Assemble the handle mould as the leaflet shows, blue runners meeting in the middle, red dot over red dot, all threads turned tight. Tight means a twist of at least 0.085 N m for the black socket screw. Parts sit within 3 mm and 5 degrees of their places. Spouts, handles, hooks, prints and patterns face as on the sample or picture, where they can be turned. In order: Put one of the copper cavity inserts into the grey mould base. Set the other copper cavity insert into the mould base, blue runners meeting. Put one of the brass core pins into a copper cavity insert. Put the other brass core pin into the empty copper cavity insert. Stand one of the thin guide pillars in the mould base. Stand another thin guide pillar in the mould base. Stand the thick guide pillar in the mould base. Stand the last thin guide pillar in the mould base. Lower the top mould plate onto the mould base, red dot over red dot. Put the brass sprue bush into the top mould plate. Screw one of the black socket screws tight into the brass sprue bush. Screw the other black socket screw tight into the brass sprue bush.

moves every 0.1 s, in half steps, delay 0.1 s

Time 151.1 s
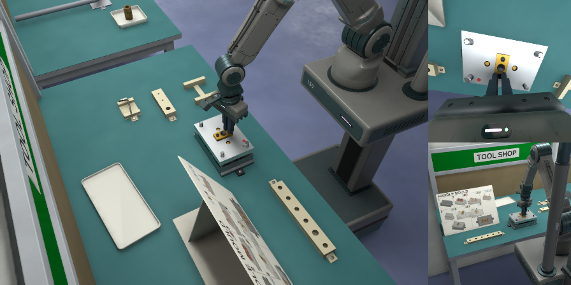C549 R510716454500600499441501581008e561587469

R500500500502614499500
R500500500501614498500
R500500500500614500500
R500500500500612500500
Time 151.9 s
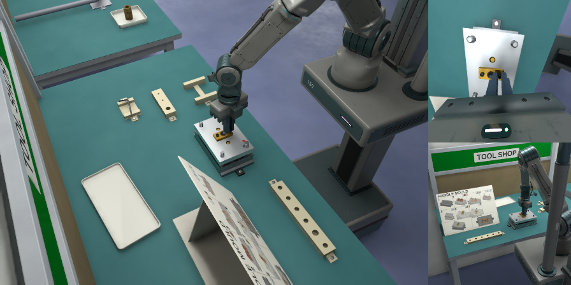C549 R510716454501600499585500553008e568591452

R500500500502614501500
R500500500500614500500e518526453
R500500500501614498500
R500500500501614498500
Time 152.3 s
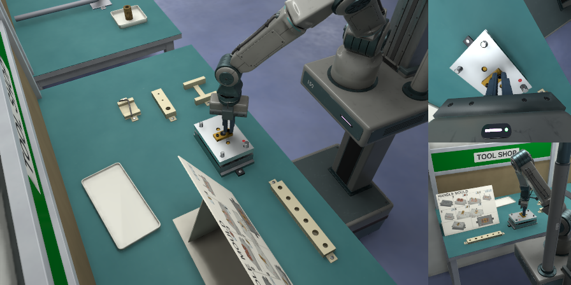C549 R510715454500600499597500474008e572595443

R500500500502608499500
R500500500502584501500
R500500500502554501510
R499500502500526500500
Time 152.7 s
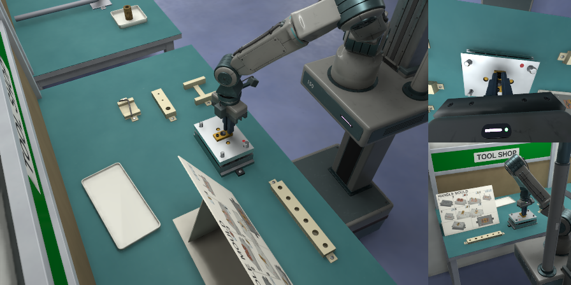C549 R510715453500600500559500419010e575600436

hold
hold
R500500500500500500500
hold
hold
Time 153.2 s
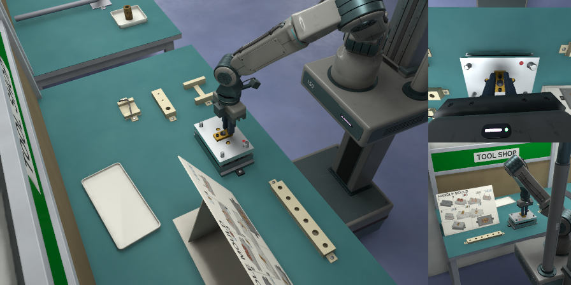C549 R510715454500600500553500415018e575601435

hold
R500500500500454500500
R500498500499406502500
R500498500499384502500
R502498501500384500500
